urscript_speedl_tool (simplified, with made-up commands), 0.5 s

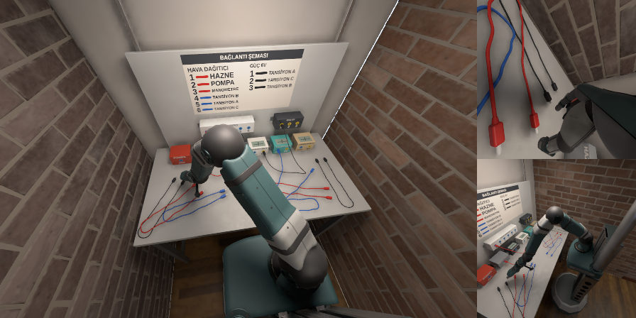R -255 759 485, 11 91 41, -96 0 27, 40, tips 15 9 124, 15 85 125, 6 43 74. Base. Head -7 50. Camera 811, 0 77 64, 100 0 0

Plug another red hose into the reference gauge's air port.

speedl(in_tool([0.051, -0.002, 0.052, -0.01, 0.01, -0.04]), a=5)
rq_move(177)
set_thumb([0.000, 0.009, 0.000])
set_index([0.000, -0.016, 0.000])
set_middle([0.000, 0.000, 0.000])
set_base([0.000, 0.000, 0.000])
set_head([0.00, 0.00])
